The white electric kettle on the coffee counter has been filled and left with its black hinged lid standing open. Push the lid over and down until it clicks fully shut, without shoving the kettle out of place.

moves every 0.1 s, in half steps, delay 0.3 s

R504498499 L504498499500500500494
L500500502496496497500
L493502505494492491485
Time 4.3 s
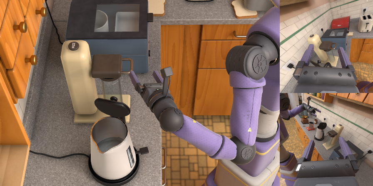C553 R549748561435507424427465559068e616772565 L491764464460507592585540534068e558788412

R502500498 L486502508491486484500
L481504513486480479490
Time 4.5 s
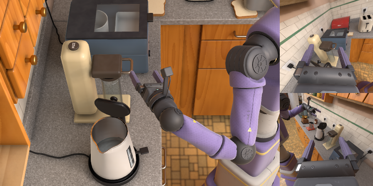C553 R549748561435507424427465559068e616772565 L490765464459509591585540534062e558788411

L479506514482478476500
L479506512482478476490
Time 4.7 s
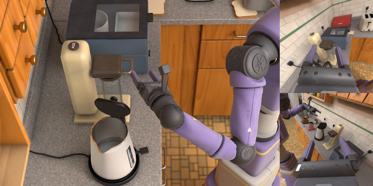C553 R549748561435507424427465559068e616772565 L489765464457513589586537536052e558787410

L480508510482478476500
L479510512482478476490e450470495
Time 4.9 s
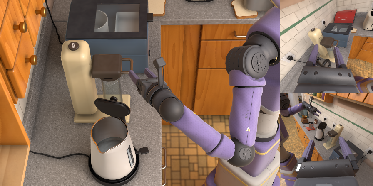C553 R549748561435507424427465559068e616772565 L486766466451522585586532541042e556783407

L479510512482476476500e444478504
L482510511482476476490
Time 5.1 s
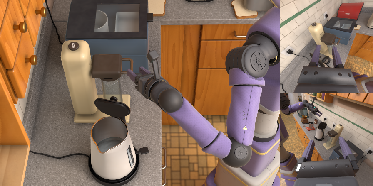C553 R549749561435507424427465559068e616772565 L483767468447535577584526547032e550775403

L484512511482478476500
L484512509482478476494
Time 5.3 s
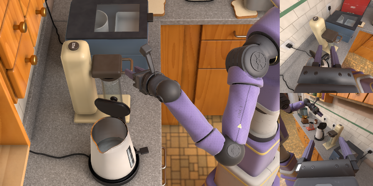C553 R549748561435507424427465559068e616772564 L480768470444546569582522552022e544772404

L484514509482476476500
L484516509482476476495
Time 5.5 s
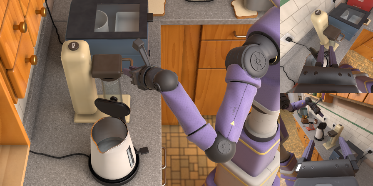C553 R549749561435507424427465559068e616772564 L478769471443553563580519557012e541770404

L486518508482478476500
L489520506482478476500
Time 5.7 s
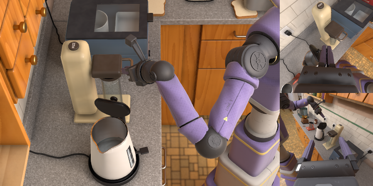C553 R549749561435507424427465559068e617772564 L476771472443563554577516562002e535766405

L493520507482478476500
L493522507482478476500
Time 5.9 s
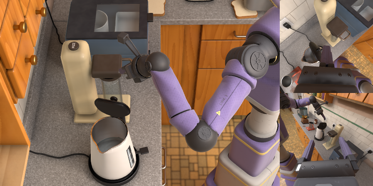C553 R549748561435507424427465559068e617772564 L474773473445571544572514568000e529761407

L495524505482478476500
L497524504482478476500
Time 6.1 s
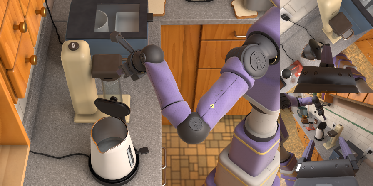C553 R549749561435507424427465559068e617772564 L472777474450581531566512574000e521753411

L498520502486480479500
L500516500489484484500
